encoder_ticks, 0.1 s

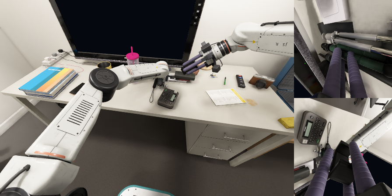R joints 137 30 34 80 26 -74 -35, 680 -100 282, 0 75 -67, -87 33 37, 41. L joints 95 5 62 48 -94 -51 -14, 933 36 44, 71 2 -71, -70 -2 -71, 16. Torso joints 589. Camera 136 13 599, 69 12 -72, 17 -99 0
3610,2390,2430,2958,2344,1203,1645,41,3133,2101,2749,2591,974,1470,1892,16,589

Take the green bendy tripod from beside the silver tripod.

3607,2397,2440,2960,2332,1206,1607,32,3138,2101,2750,2592,981,1466,1888,13,589
